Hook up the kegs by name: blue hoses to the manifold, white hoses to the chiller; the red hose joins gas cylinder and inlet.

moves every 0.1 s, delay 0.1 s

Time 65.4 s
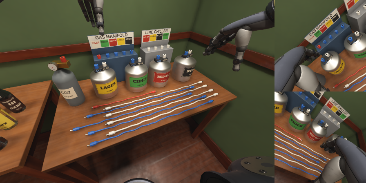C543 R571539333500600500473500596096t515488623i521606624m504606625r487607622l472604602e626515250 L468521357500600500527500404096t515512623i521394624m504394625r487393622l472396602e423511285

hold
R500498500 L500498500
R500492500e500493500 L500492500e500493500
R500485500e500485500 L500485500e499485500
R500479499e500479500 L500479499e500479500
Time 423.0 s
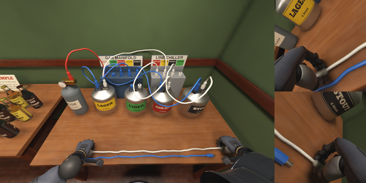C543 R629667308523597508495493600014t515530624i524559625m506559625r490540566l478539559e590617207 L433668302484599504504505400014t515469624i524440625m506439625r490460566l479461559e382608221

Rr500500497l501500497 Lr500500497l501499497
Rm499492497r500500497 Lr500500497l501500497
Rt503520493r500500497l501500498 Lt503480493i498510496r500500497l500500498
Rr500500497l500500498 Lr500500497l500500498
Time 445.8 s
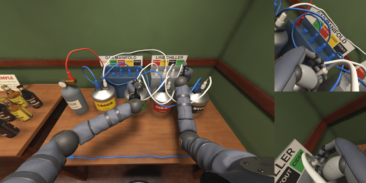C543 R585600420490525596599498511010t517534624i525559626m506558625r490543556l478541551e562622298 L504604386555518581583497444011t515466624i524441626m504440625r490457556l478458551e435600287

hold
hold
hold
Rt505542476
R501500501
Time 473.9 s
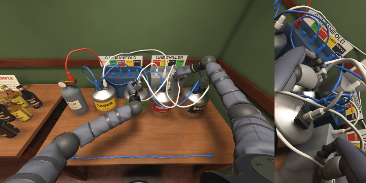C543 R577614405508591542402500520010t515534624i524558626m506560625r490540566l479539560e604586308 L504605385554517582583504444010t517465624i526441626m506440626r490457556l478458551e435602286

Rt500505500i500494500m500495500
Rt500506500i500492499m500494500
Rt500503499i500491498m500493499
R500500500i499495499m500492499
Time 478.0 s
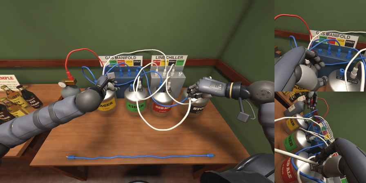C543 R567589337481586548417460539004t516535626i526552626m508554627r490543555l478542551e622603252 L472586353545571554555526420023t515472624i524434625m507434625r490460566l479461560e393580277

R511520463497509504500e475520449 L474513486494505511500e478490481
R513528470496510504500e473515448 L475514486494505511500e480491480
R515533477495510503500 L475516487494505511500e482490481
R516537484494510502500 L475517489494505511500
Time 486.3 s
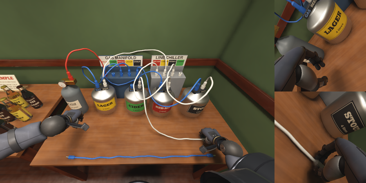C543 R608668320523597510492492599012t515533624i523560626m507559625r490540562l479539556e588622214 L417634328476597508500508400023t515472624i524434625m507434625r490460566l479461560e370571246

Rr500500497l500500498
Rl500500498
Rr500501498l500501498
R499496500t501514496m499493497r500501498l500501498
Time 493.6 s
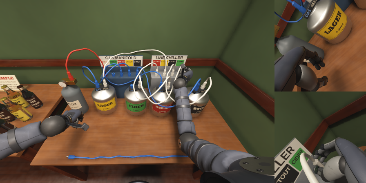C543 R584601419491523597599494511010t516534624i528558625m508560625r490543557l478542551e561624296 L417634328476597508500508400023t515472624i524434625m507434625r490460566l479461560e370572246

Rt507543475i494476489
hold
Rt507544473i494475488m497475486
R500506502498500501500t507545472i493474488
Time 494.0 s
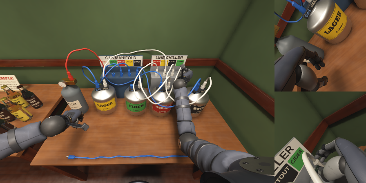C543 R585602419491524597599494511010t515535623i525560625m507560625r490543556l478542551e560624296 L417634328476597508500508400023t515472624i524434625m507434625r490460566l479461560e370572246

R500505502497500502500t507546471m497474485
R500508503
R498513503498500501500t507547471i492473487m497473485
R498517503
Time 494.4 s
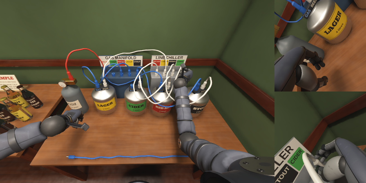C543 R585602419491525596599495511010t515535623i526559626m507560625r490543556l478542551e560623297 L417634328476597508500508400023t515472624i524434625m507434625r490460566l479461560e370571246

R498520503
R499522504
R499523505i491471486m497471483
R499523505
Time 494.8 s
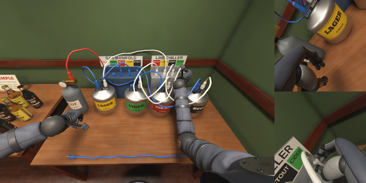C542 R585603420491524597599495510010t517536623i527561626m508561626r490543556l478542551e560624297 L417634329476597509500509400023t515472624i524434625m507434625r490460566l479461560e370572247

hold
R498522505
hold
hold
R497521506494499500500
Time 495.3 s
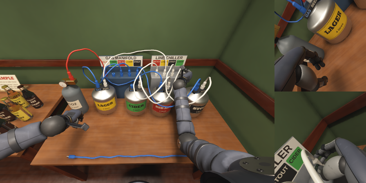C542 R585603420491523597599494510009t518537623i528562627m506560626r490543556l478542551e560624297 L417634329476597509500509400023t515472624i524434625m507434625r490460566l479461560e370572247

R497522506493499499500e504500500
R496522507493500498500e503500500
R496522507493500496500
R497521507493500499500
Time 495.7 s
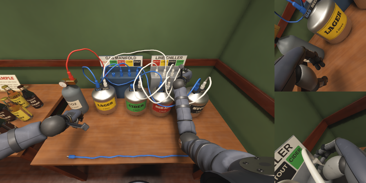C542 R585604420493527596599490510009t519537623i528562627m506560626r490543556l478542551e561623298 L417633329476597509500509400023t515472624i524434625m507434625r490460566l479461560e370572247

R498518507492500504500
R499519507494499507500
R500519506499499507500
R499520505502500503500
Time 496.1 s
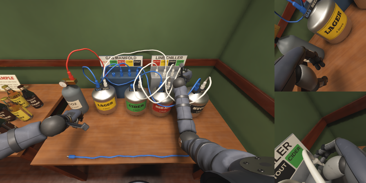C542 R585604420491530595599494511009t518537623i528561627m506560626r490543556l478542551e561623299 L417633329476597509500509400023t515472624i524434625m507434625r490460566l479461560e370572247

R497520504503500498500
R497520504501500497500
R497519505
hold
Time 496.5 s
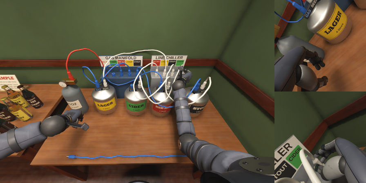C542 R584604420493524597599490510009t518537623i528562627m506560626r490543556l478542551e560624297 L417633328476597508500509400023t515472624i524434625m507434625r490460566l479461560e370572247

R498518505497499501500
hold
hold
R499509503
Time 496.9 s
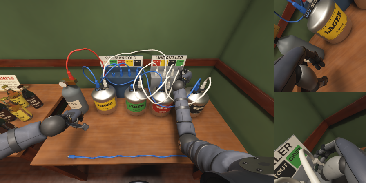C542 R584604420492524597599489510009t518537623i528562627m506560626r490543556l478542551e561624296 L417633328476597508500509400023t515472624i524434625m507434625r490460566l479461560e370572247

R500500500
R500496500
R499494500
R499494500t506546470i491470485
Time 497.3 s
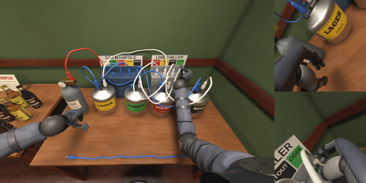C543 R584603418492527596599491511009t516537623i527561627m506560626r490543556l478542551e561624295 L417634328476597508500508400023t515472624i524434625m507434625r490460566l479461560e369571245

Rt506543474i492472487m499473485
Rt507546470i492470485m499471483
hold
hold
Rt508547470 Le501510496
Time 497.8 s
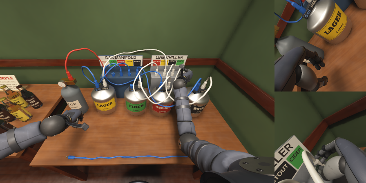C543 R584603418492527596599491511009t515536624i525561627m505560626r490543556l478542551e560624295 L417634328476597508500508400023t515472624i524434625m507434625r490460566l479461560e369571245

Le503520493
Le504526490
Le506527491
Le507527491
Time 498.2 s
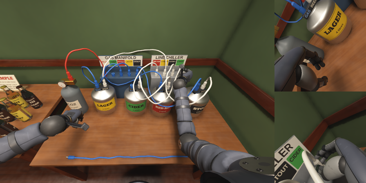C543 R584603418492527596599491511009t515536624i525560627m505560626r490543556l478542551e560624295 L417634328476597508500508400023t515472624i524434625m507434625r490460566l479461560e370579242

Le508527491
Le510528492
L500500499e512529492
Le514530492
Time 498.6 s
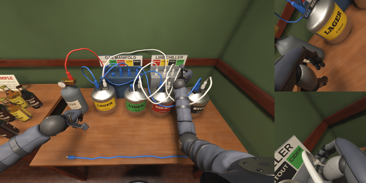C543 R584603418492527596599491511009t515536624i525560627m505560626r490543556l478542551e560624295 L417634328476597508500508400023t515472624i524434625m507434625r490460566l479461560e374590238

Le517530492
Le519530493
Le522531493
Le525532494
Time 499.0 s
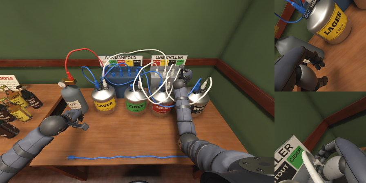C543 R584603418492527596599491511009t514536624i525560627m505559626r490543556l478542551e560624295 L417634328476597508500508400023t515472624i524434625m507434625r490460566l479461560e381603235

Le528531495
Le531530496
Le534529497
Le526520499
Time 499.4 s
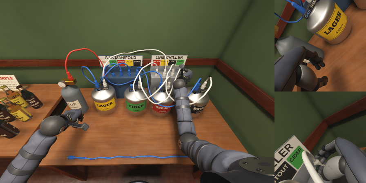C543 R584603418492527596599491511009t514536624i524560627m505559626r490543556l478542551e560624295 L417634328477597508500508400023t515472624i524434625m507434625r490460566l479461560e393617233

hold
hold
L499500499
hold
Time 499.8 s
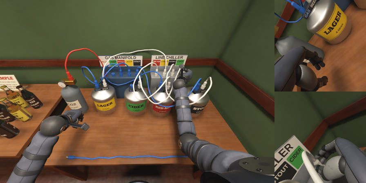C543 R584603418492527596599491511009t514536624i524560627m505559626r490543556l478542551e560624295 L417634328476597508500508400023t515472624i524434625m507434625r490460566l479461560e399622232

Rt508547470m499472484
Rt506538479i495477489m500478488r500499502l500500501
R499496498t503516494i498492496m500493495r500497504l501497503 L499500498
R500494493t501496500i499504499m501504499r500498508l501498507 L498500497
R501490488t502492500i498507499m502506499r500499505l500499504 L498500496
R505481482t502491501i499507500m501507500l500500503e509503493 L497499492
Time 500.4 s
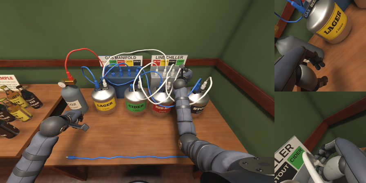C543 R584602417492526596599491511010t513535623i525560625m505560625r490540561l479539555e561624294 L416634327476597508500508400023t515472624i524434625m507434625r490460566l479461560e399622232

R509474479t500494501m501504500r500500502l500500502e513502495 L496499489500499500500
R512464482i499501500l501499502e514498502 L495500487
R514458486m500499500r500500502l500500502e515492509 L494500486500499500500
R513456487499496498500t500501500r500500502l500500501e522489509 L493500486500499500500
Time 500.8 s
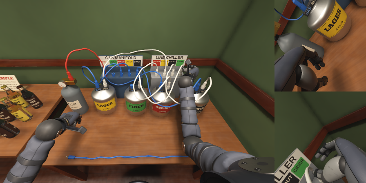C543 R587592411492526596599491511025t515527624i524566625m506567625r490540564l478539558e565625293 L415634324476597508500508400023t515472624i524434625m507434625r490460566l479461560e398622228

R512459486498491496500e531488505 L493500486500499500500
R510465481497488494500e538490498 L495500485500499500500
R507471475496487493500e540491492 L495500486500498501500
R501480468496486493500e539494483 L494501486
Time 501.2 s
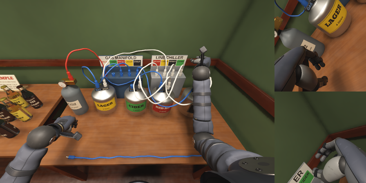C543 R593572403483529594597486522023t515528624i524566625m506566625r490540566l478539559e578620295 L412634317476597508502508400023t515472624i524434625m507434625r490460566l479461560e396621221

R496489464496485492500 L494502486499499500500
R492497462495485492500 L494502485
R491503461495486492500 L494501485500499500500
R491508461495486491500 L494501486500498500500
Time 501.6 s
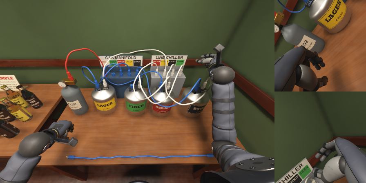C543 R591567390469537588589478541023t515528624i524566625m506566625r490540566l478539559e594618286 L410635312476597507504508400023t515472624i524434625m507434625r490460566l479461560e394619214

R492511462494487491500 L494502486
R493513463494487491500 L494503486500499500500
R493515463494487491500 L495504486500499500500
R495516463494488491500 L495504486500499500500
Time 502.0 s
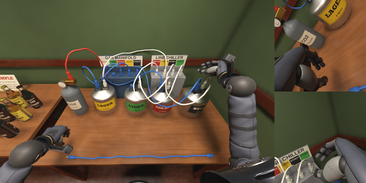C543 R587571372458549577575471559023t515528624i524566625m506566625r490540566l478539559e603619270 L407635305476597506506508400023t515472624i524434625m507434625r490460566l479461560e392617207

R497517464494489490500 L495504486500499500500
R499519464494489490500 L495505487500498500500
R501520465494489490500 L495505487
R504521466493489489500 L496506486
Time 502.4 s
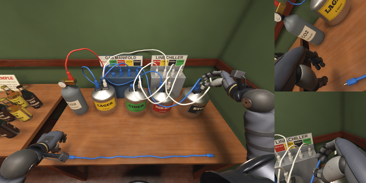C543 R585580353454563562556467576023t515528624i524566625m506566625r490540566l478539559e607619253 L405638299476597506508508401023t515472624i524434625m507434625r490460566l479461560e392615199

R506523466493489489500e503493458 L495506486500499500500
R507525467493490489500 L495506487
R508526469494491488500 L496506487499499500500
R507528472494491488500 L496507487499498501500
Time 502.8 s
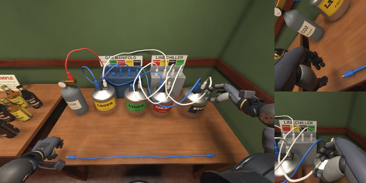C543 R588591338457576548538467586023t515528624i524566625m506566625r490540566l478539559e607617235 L403640293476597506509508401023t515472624i524434625m507434625r490460566l479461560e392612191

R507530474493491488500 L496508487
R506532476493491488500 L496508487500499500500
R504534478493492487500 L496507487500499500500
R502536480493492487500 L497508488500499500500
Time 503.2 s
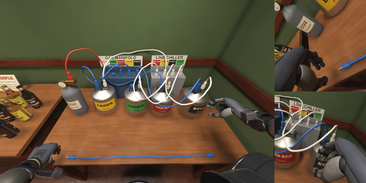C543 R591604326466587535520470593023t515528624i524566625m506566625r490540566l478539559e604614220 L401643287475597505511508401023t515472624i524434625m507434625r490460566l479461560e394609184

R500538483493492487500 L497508488500499500500
R499539485494493486500 L496509488500498500500
R497539486494494486500 L496508488
R495539488494494486500 L497509487500499500500
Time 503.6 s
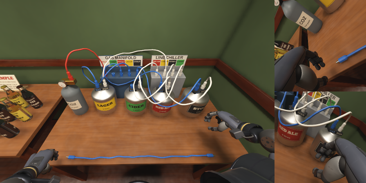C543 R592621317482596523503477597023t515528624i524566625m506566625r490540566l478539559e600611209 L399647281475597504513508401023t515472624i524434625m507434625r490460566l479461560e397607177

R494539490493494486500 L497509487500499500500
R494539491493494486500 L497509488500499500500
R494539491494494486500 L497508489500499500500
R494536492495495488500 L497507489500499500500
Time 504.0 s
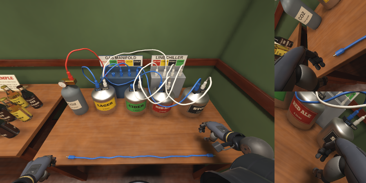C543 R591636313499599514492486599023t515528624i524566625m506566625r490540566l478539559e596611205 L398650277475597504514508401023t515472624i524434625m507434625r490460566l479461560e400604171

R494530493496496491500 L497506491500499500500
R496521495498498495500 L498504494
R498514497 L499503496
R499507499
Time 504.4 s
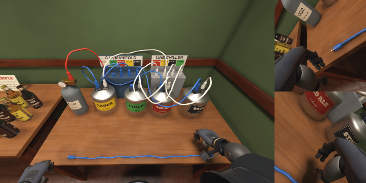C543 R589652309514599507483495598023t515528624i524566625m506566625r490540566l478539559e592612203 L397653272475597504516508402023t515472624i524434625m507434625r490460566l479461560e403603167

R500502500
R500500500
hold
B500500499
B500500490
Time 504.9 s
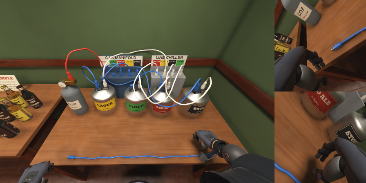C543 R588654308514599507483495598023t515528624i524566625m506566625r490540566l478539559e591613202 L397654272475597504516508402023t515472624i524434625m507434625r490460566l479461560e403602166

B500500473
R501500500 B500500456
L501500501 B500500449
B500500453
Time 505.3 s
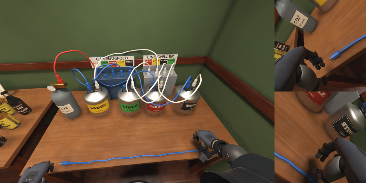C543 R588653308514599507483495598023t515528624i524566625m506566625r490540566l478539559e591613202 L397654272475597504516508402023t515472624i524434625m507434625r490460566l479461560e403602166

B500500466
B500500485
R499500500 L499500499500499500500
hold
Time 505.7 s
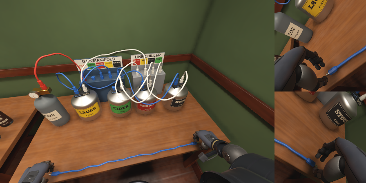C543 R588654308514599507483495598023t515528624i524566625m506566625r490540566l478539559e591612202 L397654272475597504516508402023t515472624i524434625m507434625r490460566l479461560e403603166

hold
hold
hold
R500505504 L501504504
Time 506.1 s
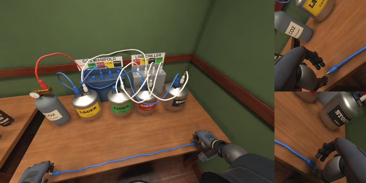C543 R588654308514599507483495598023t515528624i524566625m506566625r490540566l478539559e591613202 L397654272475597503517508402023t515472624i524434625m507434625r490460566l479461560e404603166

R501510508500499500500 L502510508500501500500
R502517511 L502517510500502500500
R501522511500499500500 L502521510500503500500
R500521507 L501520506
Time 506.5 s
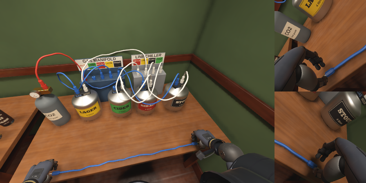C543 R589659312514599507482495598023t515528624i524566625m506566625r490540566l478539559e591615205 L398659275475597504515508401023t515472624i524434625m507434625r490460566l479461560e404606169

R500516503501499500500 L501516503
R500512500 L500512501
R501510500 L500509500
R500507500 L500506499
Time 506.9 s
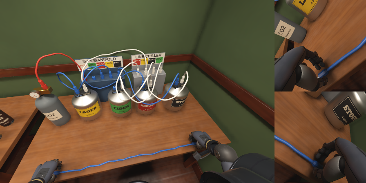C543 R589666313514599508481495598023t515528624i524566625m506566625r490540566l478539559e590616207 L398666276475597504514508401023t515472624i524434625m507434625r490460566l479461560e406609171

R500504500 L500504500
hold
hold
R500501500
hold
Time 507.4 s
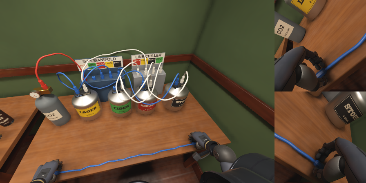C543 R589667313514599508481494598023t515528624i524566625m506566625r490540566l478539559e590617207 L398667276475597504514508401023t515472624i524434625m507434625r490460566l479461560e406610171

Rt500504500i500497500m500497500 Lt500496500i500503500m500504500
Ri500496500m500496500 Lt500495500i500504500m500505500
Rt500505500m500496500 Li500504500m500505500
Rt500505500i500496500m500496500 Lt500496500i500504500m500505500
Ri500496500m500496500 Lt500501500i500505500m499500500
